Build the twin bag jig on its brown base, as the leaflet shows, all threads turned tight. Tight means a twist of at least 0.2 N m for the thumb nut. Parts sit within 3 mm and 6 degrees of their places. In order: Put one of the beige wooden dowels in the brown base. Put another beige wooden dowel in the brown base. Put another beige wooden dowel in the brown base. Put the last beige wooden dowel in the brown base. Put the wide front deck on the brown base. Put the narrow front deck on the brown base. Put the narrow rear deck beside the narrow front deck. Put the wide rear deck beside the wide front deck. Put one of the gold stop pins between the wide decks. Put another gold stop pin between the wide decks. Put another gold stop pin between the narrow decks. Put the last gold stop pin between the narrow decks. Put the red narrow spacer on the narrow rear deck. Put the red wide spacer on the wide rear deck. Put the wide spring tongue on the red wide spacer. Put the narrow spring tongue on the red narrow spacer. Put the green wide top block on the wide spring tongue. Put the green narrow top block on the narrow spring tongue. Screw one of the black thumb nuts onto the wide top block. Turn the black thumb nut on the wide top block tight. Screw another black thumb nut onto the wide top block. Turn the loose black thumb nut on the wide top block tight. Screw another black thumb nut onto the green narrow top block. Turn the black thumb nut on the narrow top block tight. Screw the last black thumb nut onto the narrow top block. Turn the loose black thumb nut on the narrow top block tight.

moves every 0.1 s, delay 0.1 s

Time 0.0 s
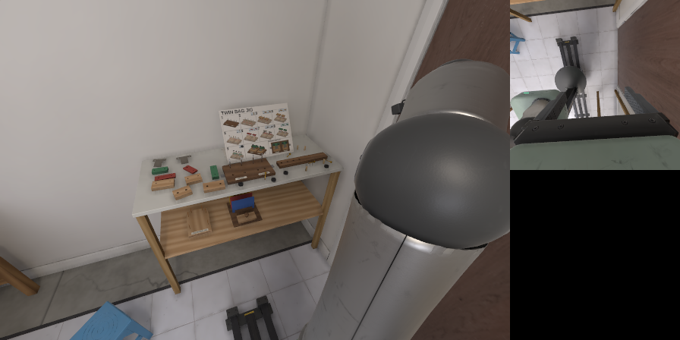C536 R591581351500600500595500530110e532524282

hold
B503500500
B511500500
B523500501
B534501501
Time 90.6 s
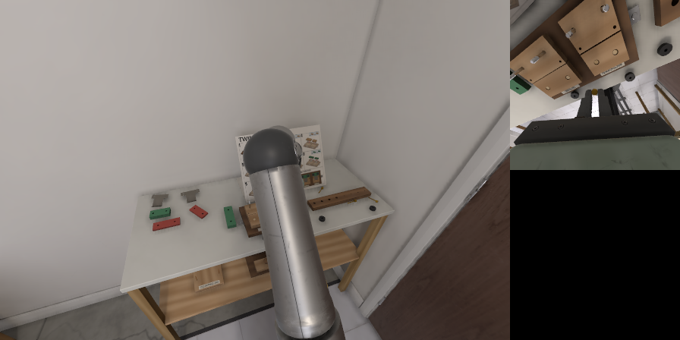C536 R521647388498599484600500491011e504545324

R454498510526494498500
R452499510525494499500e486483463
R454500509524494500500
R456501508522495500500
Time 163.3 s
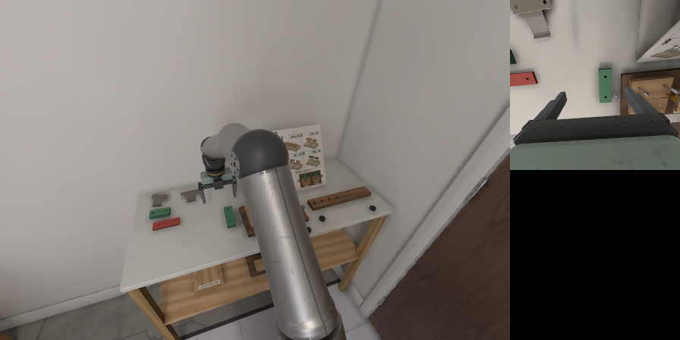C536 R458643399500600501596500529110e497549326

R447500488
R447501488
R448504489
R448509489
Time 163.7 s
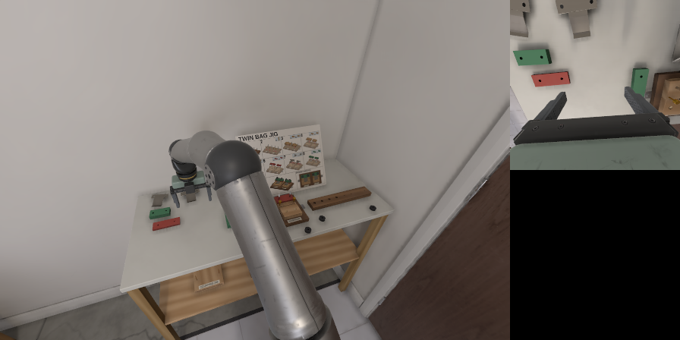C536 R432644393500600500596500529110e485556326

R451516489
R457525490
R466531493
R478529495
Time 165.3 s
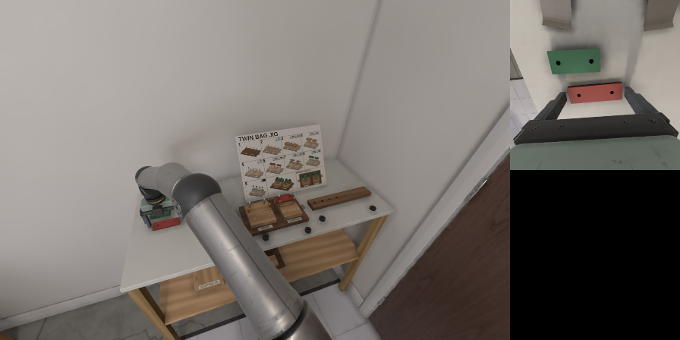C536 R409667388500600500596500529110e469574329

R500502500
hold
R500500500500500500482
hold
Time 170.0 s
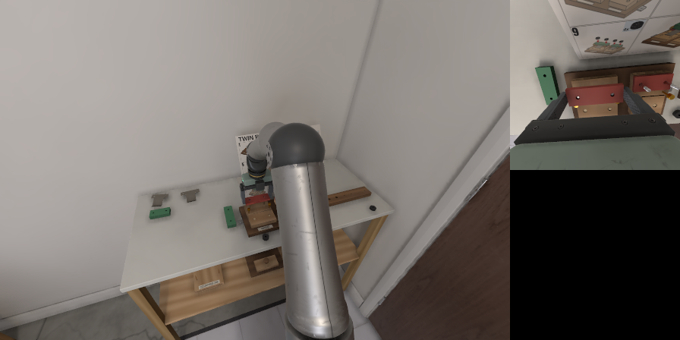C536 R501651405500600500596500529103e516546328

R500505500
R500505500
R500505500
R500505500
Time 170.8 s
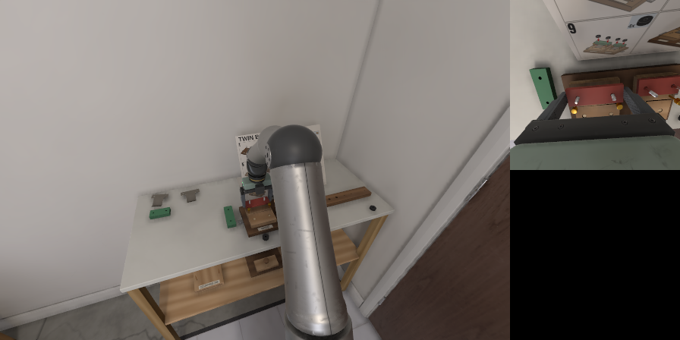C536 R501655405500600501596500529103e516547330

R500505500
R500505500
R500505500
R500505500
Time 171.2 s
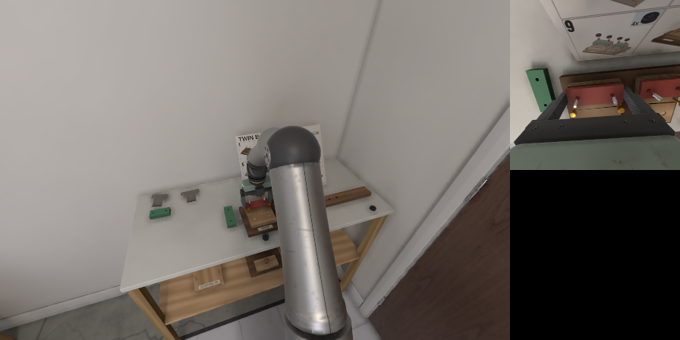C536 R501658405500600500596500529103e516548331

R500504500
R500503500
hold
hold
R500500500
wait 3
R500500500500500500510
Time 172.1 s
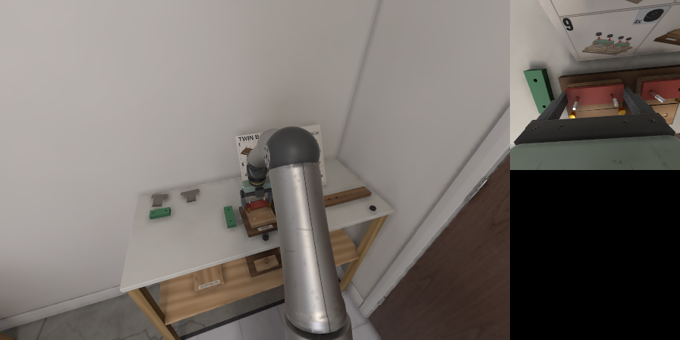C536 R501658405500600501596500529103e516549332

hold
hold
hold
R500498500
R500492500
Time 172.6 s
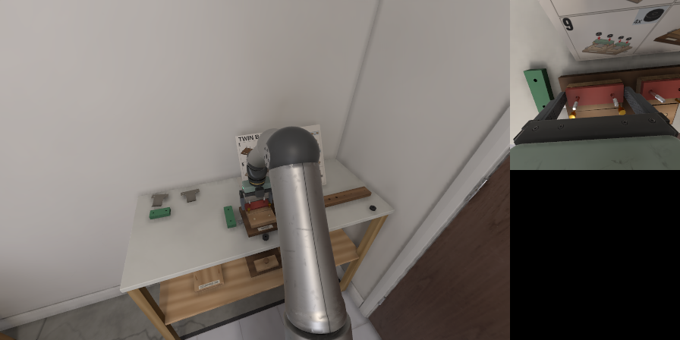C536 R501658405500600500596500529110e516549331

R500485500
R500476500
R497472501501500500500
R490475503501500501500
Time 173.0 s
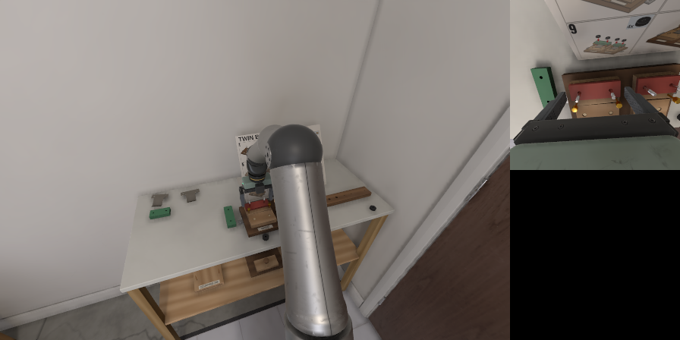C536 R501650405500600501596500529110e516545327

R479482508502500501500
R466491514503500501500
R455497517504499501500
R451501518504499501500
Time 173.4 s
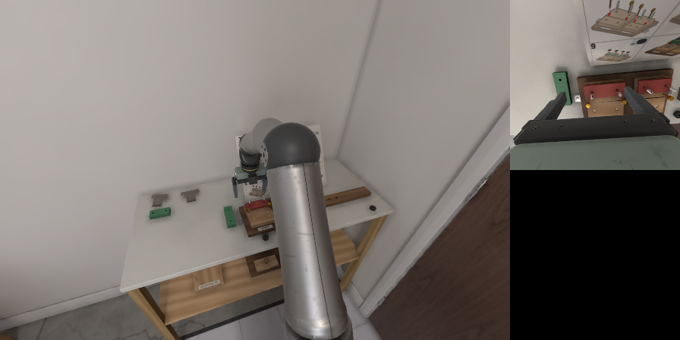C536 R490643410499600505596500529110e511547329

R450500518505499502492
R450500519505499502500
R451500518505500502500
R451501518505500502500
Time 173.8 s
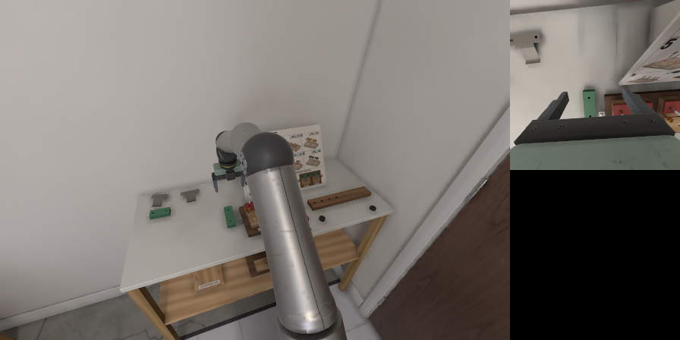C536 R464643419496599512595500530102e500555333

R451501518505499502500
R451501518505499502500
R451503518505499502500
R451508518505499502500
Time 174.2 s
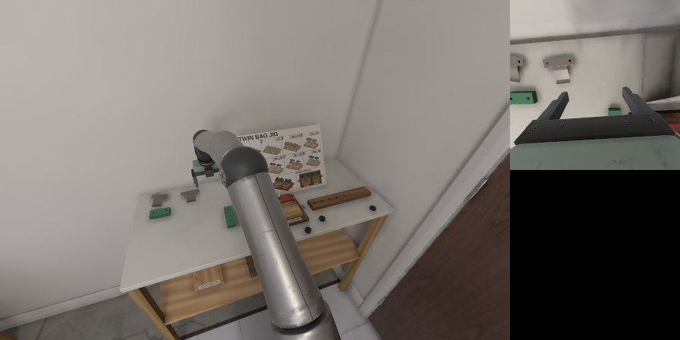C536 R445644426493598519595500531102e489567338

R454515517505499501500
R460524515505499501500
R468529512504500502500
R480528508
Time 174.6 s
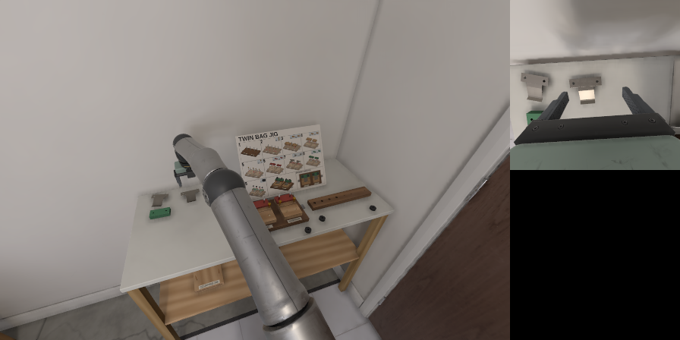C536 R426652433492597525595500533102e478587343

R490521505
R497511502501500500500
hold
R500499500
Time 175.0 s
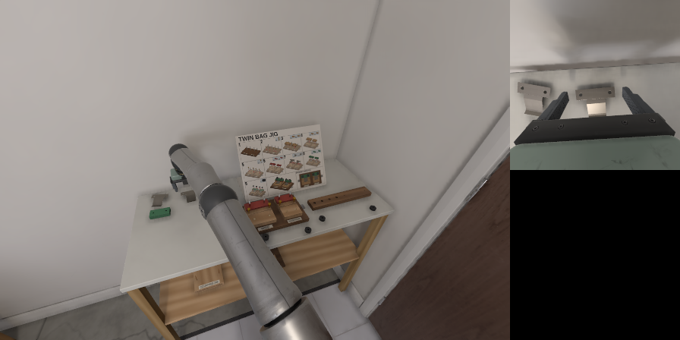C536 R422659435491596526595500532102e476593344

hold
hold
R500504501
R499509501
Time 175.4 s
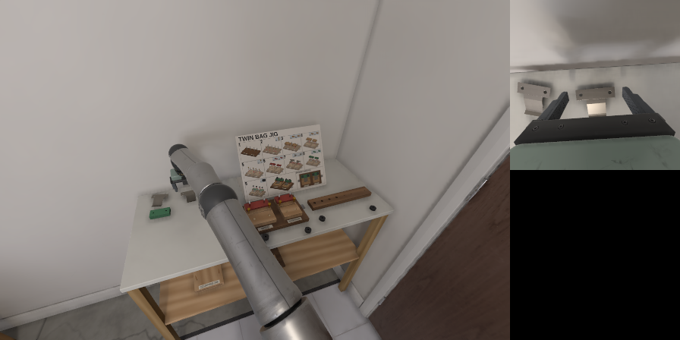C536 R422660435491596526595500532102e476594344

R499512501
R499512501
R500510501
R500506500
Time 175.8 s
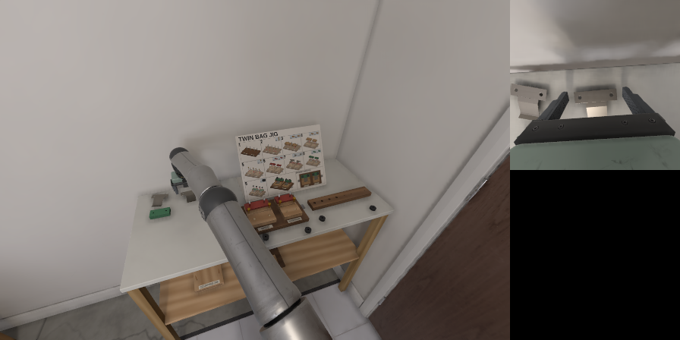C536 R421665435491596526595500532102e476597345

R500502500
hold
hold
R500500500500500500472
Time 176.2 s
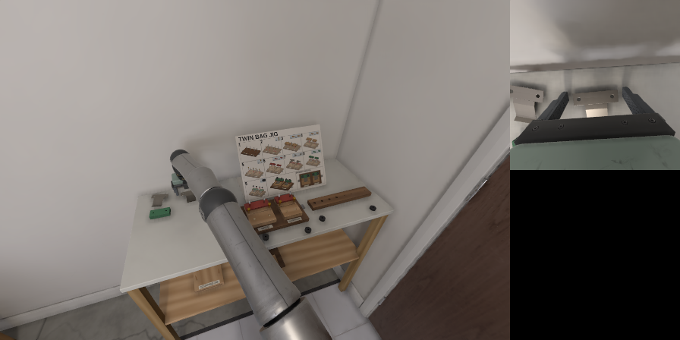C536 R421666436491596526595500532102e476597345

hold
hold
hold
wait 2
R501491499
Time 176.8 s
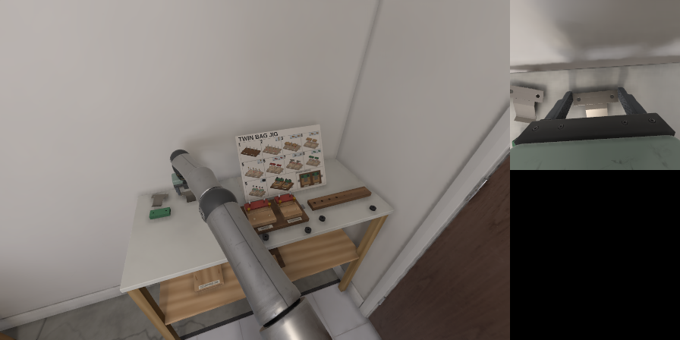C536 R421665435491596526595500532085e476597345

R503481499
R510469497
R517463494
R527461489
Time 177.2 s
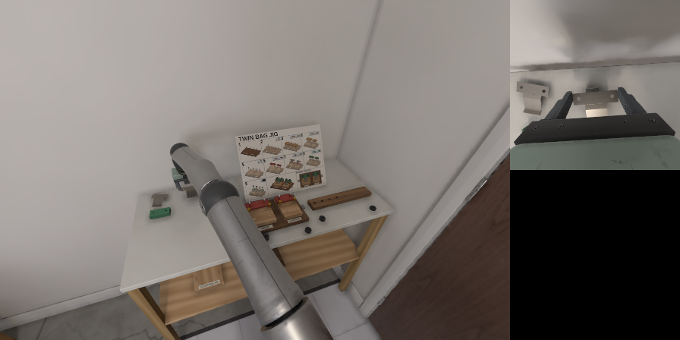C536 R427651434491596527595500532085e479585343

R535468487
R542475485
R545482484499501500500
R546488483
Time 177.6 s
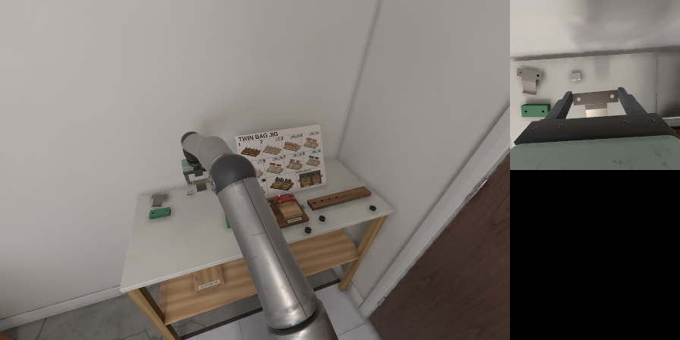C536 R446641427491596527595500532085e490562335

R548494483500501500500
R548497483
R549499483
R549500483499501499500
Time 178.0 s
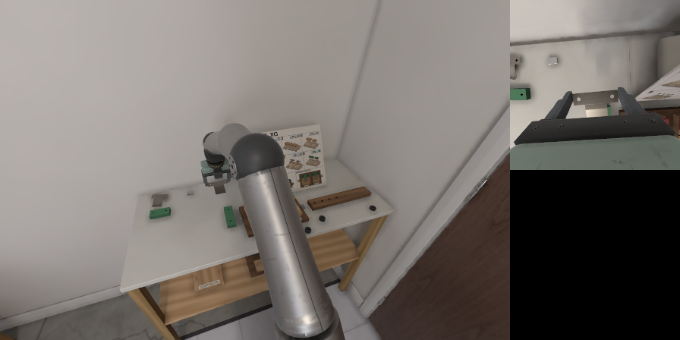C536 R468640419491596527595500531085e503548327

R548500482
R548499482500501500500
R548500483
R546504484500501500500
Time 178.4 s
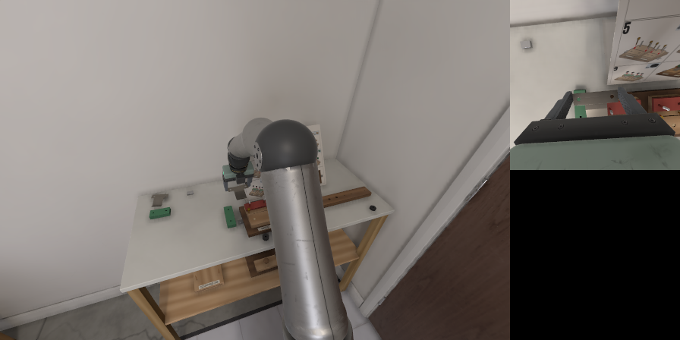C536 R487640412491596527596500530085e513540320

R542508485
R531510489
R517511494
R507508498
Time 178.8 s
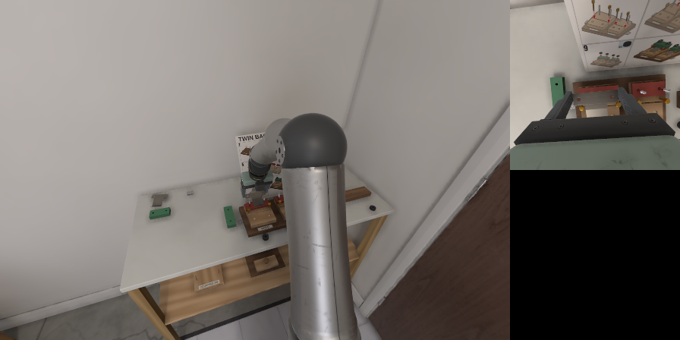C536 R500644407491596527596500529085e520537317

hold
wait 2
R500500500
R500501500
R500503500499501500500
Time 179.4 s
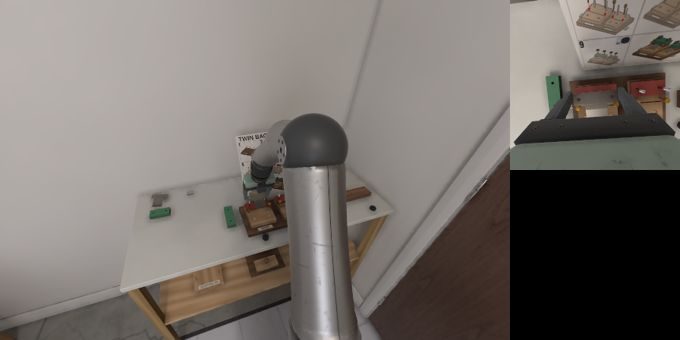C536 R501645407492596527596500529085e520537318

R500504500
R500505501
R501505500
R501505500
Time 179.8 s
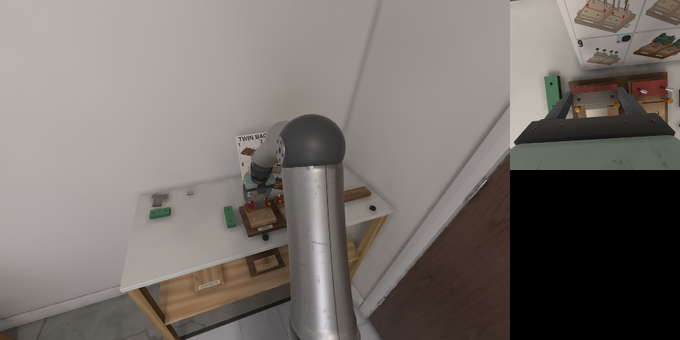C536 R501647407492596527596500528085e520538319

R500505500
R500505500
R500505500
R500505500
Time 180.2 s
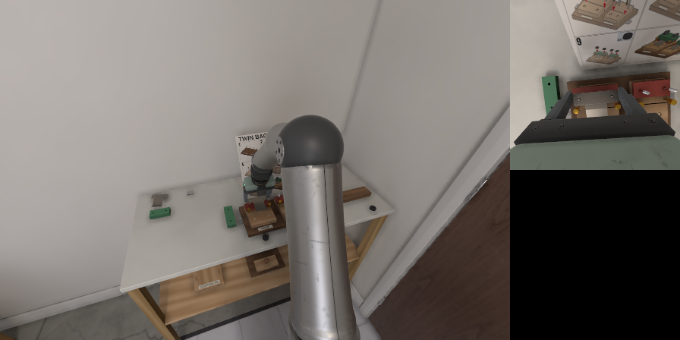C536 R501650407492596527596500528085e519539320

R500505500
R500505500
R500505500
R500505500
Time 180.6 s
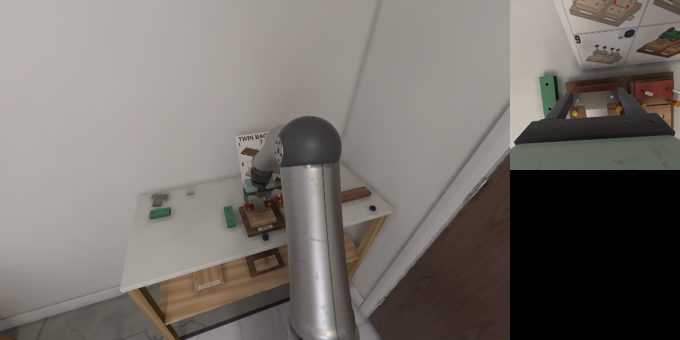C536 R501652407492596527596500528085e519540321

R500505500
R500505500
R500505500
R500505500
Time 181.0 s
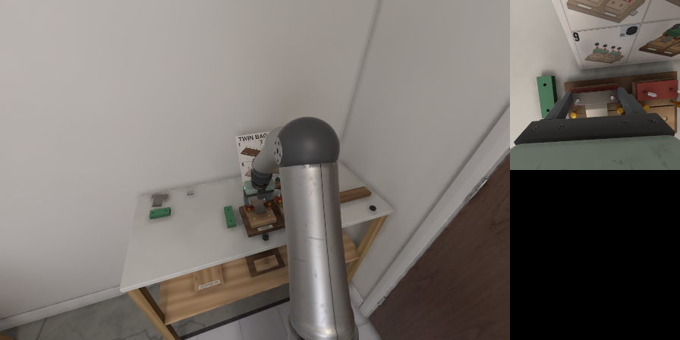C536 R501654407492596527596500528085e519541322

R500505500
R500504500
R500504500
R500505500
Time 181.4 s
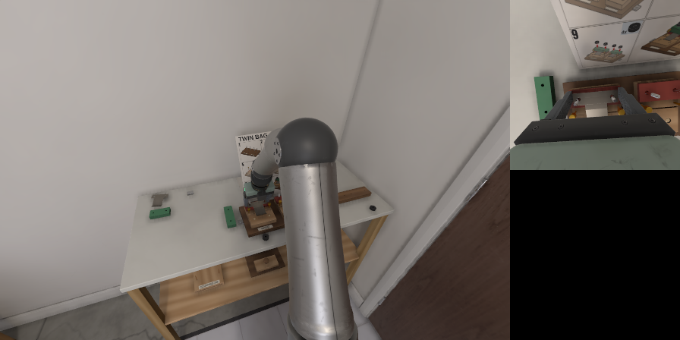C536 R501656407492596527596500528085e519541323

R500506500
hold
R500500500
hold
R500501500500500500500
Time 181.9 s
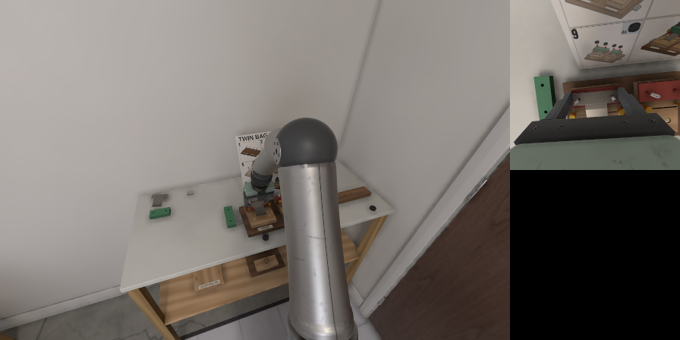C536 R501656407492596527596500528085e519541323

hold
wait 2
R500501500500500500511
hold
hold
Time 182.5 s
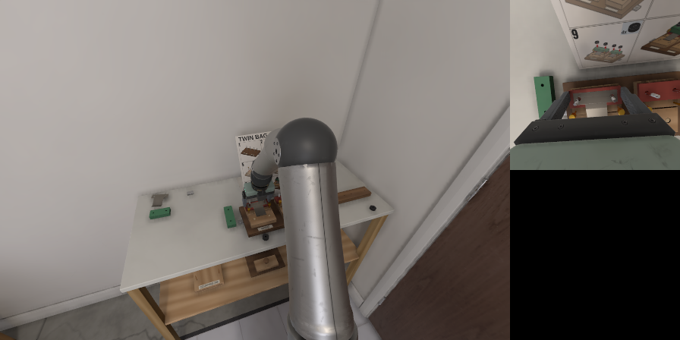C536 R501656407492596527596500528096e519541323

hold
R500499500
R500493500
R500485500
R499477500
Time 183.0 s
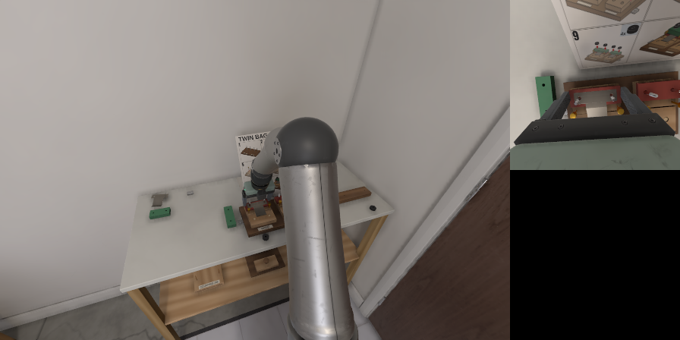C536 R501652407492596527596500528096e519540321

R496474501
R485481503501501500500
R472490505503501501500
R459499508505502502500
